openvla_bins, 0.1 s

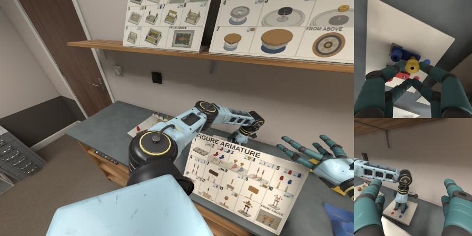R 427 84 401, -4 -56 83, 100 -3 3, 112, tips 19 -66 131, 19 66 131, -19 66 131, -19 -66 131. L 334 177 720, -20 76 62, 4 64 -77, 20, tips 18 17 130, 19 -19 131, -19 -7 129, -19 3 129. Base. Head 72 38. Camera 654, 0 -78 -62

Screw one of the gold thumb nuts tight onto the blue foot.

128 128 128 128 128 128 255 128 128 128 128 128 128 128 128 128 128 128 128 129 126 130 128 162 154 12 128 128 128 128 128 128 128 128 128 128 128 128 128 128 128 128 128
